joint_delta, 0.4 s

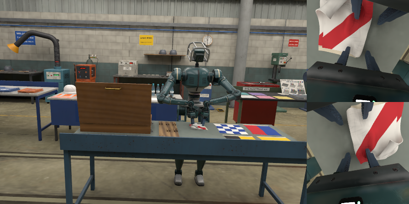R joints 38 31 -79 111 41 -80 -16, 322 -58 6, 7 14 -99, 100 3 8, 46. L joints 61 27 -105 109 49 -66 4, 327 36 8, 9 -14 -99, -100 -1 -9, 46. Torso joints 483. Base. Camera 2491 -476 663, -98 1 -20, 0 100 3

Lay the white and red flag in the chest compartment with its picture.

R499499499495497504498500 L497499499495498503499500 B500500500
